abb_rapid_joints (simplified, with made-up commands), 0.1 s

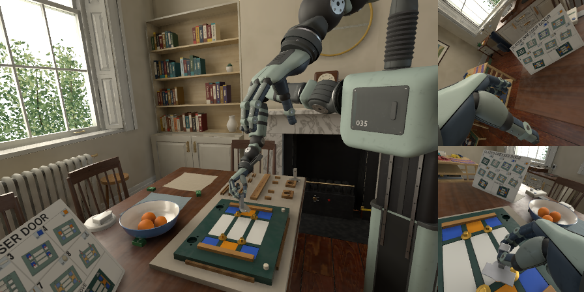R joints 127 72 -21 112 -36 1 -49, 374 -345 137, 14 62 -77, 97 -23 -1, 9, tips 13 27 105, 21 48 106, 6 50 105, -9 35 47. L joints 157 0 30 95 29 -25 3, 554 70 484, 0 0 -100, -100 0 0, 81, tips 13 10 103, 18 -89 104, 3 -89 105, -11 -90 102. Torso joints 824. Base. Camera 802 386 539, -42 -88 -23, -90 44 -6
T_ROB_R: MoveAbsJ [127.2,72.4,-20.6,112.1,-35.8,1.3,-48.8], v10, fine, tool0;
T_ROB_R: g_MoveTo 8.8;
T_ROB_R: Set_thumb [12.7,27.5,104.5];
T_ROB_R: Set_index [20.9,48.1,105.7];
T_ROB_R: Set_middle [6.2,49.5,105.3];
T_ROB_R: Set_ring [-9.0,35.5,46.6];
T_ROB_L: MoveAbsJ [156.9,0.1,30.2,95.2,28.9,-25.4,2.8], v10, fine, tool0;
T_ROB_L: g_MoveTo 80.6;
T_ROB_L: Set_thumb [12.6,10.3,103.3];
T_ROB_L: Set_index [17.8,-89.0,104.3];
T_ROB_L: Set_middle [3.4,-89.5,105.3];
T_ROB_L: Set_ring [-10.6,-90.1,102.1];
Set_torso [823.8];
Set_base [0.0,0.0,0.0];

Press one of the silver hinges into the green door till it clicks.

T_ROB_R: MoveAbsJ [115.4,72.6,0.5,110.9,-27.7,12.5,-41.3], v1000, fine, tool0;
T_ROB_R: g_MoveTo 0.0;
T_ROB_R: Set_thumb [15.6,46.5,97.5];
T_ROB_R: Set_index [18.3,37.9,101.7];
T_ROB_R: Set_middle [5.2,41.1,101.7];
T_ROB_R: Set_ring [-8.5,35.1,46.9];
T_ROB_L: MoveAbsJ [156.8,0.2,30.1,95.1,28.9,-25.4,2.7], v10, fine, tool0;
